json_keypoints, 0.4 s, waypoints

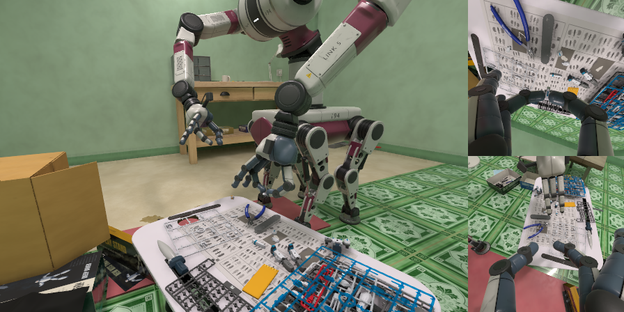R 558 192 483, -18 74 -65, 90 39 18, 23, tips 0 -22 145, 23 102 129, 0 20 147, -23 103 129. L 515 430 383, 30 -3 -95, -37 91 -15, 4, tips 0 13 129, 23 -78 145, 0 -8 131, -23 -78 145. Camera 788 868 608, -39 -89 -24, -91 41 -3
{"right": {"points": [580.0, 103.3, 561.3, 538.4, 183.1, 479.1, 577.7, 200.0, 487.0], "thumb": [0.0, -21.6, 144.9], "index": [23.0, 102.3, 129.0], "middle": [0.0, 19.6, 146.7], "ring": [-23.0, 102.8, 128.9]}, "left": {"points": [478.9, 434.0, 497.6, 510.7, 440.7, 381.5, 519.6, 419.1, 385.0], "thumb": [0.0, 12.9, 129.2], "index": [23.0, -77.9, 145.3], "middle": [0.0, -8.5, 130.5], "ring": [-23.0, -77.8, 145.3]}}

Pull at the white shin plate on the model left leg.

{"right": {"points": [580.0, 103.3, 561.3, 538.2, 183.1, 479.1, 577.7, 200.0, 487.1], "thumb": [0.0, -21.5, 144.9], "index": [23.0, 103.0, 128.6], "middle": [0.0, 20.4, 147.0]}, "left": {"points": [485.8, 472.5, 485.1, 502.4, 483.2, 366.3, 517.0, 469.9, 368.9], "thumb": [0.0, 9.5, 127.7], "middle": [0.0, 0.2, 124.6], "ring": [-23.0, -77.7, 145.3]}}
